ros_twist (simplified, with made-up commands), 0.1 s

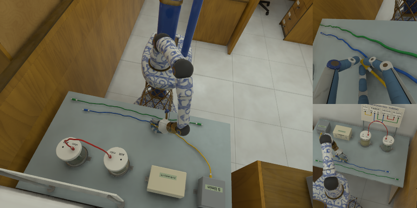R 445 42 23, -30 -66 -69, 8 70 -71, 14, tips 0 -23 146, 8 -1 144, -14 0 147. Base. Camera 951 82 1102, -52 -4 -85, -19 98 7

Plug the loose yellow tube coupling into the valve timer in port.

twist: {linear: {x: 0.068, y: -0.017, z: 0.024}, angular: {x: -0.15, y: -0.43, z: 0.00}}
gripper: {position: 0.011}
thumb: {thumb_x: 0.000, thumb_y: 0.000, thumb_z: 0.000}
index: {index_x: 0.000, index_y: 0.000, index_z: 0.000}
middle: {middle_x: 0.000, middle_y: 0.000, middle_z: 0.000}
cmd_vel: {linear: {x: 0.000, y: 0.000}, angular: {z: 0.00}}
